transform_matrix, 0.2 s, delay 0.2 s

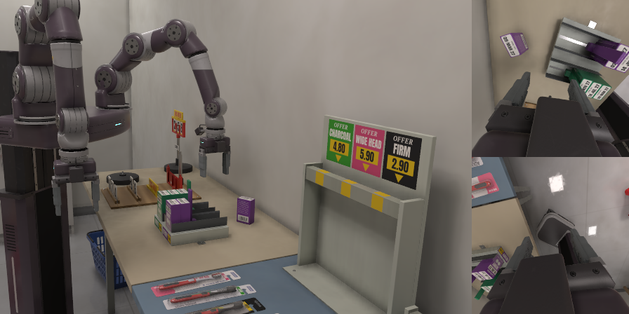R 280 -319 197, 0 1 -100, -74 -67 0, 79. L 461 178 193, 0 0 -100, -65 -76 0, 79. Base. Camera 978 -1197 570, -30 93 -21, 95 31 3
right matrix: 0.672 -0.741 -0.002 0.280 -0.741 -0.672 0.009 -0.319 -0.008 -0.005 -1.000 0.197; gripper: 0.079
left matrix: 0.763 -0.647 0.002 0.461 -0.647 -0.763 -0.001 0.178 0.002 0.000 -1.000 0.193; gripper: 0.079
base: 0.000 0.000 0.000

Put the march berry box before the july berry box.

right matrix: 0.672 -0.741 -0.003 0.280 -0.741 -0.672 0.010 -0.319 -0.009 -0.005 -1.000 0.197
left matrix: 0.135 -0.991 0.008 0.525 -0.991 -0.135 0.003 0.223 -0.002 -0.008 -1.000 0.182
base: 0.000 0.000 -0.001
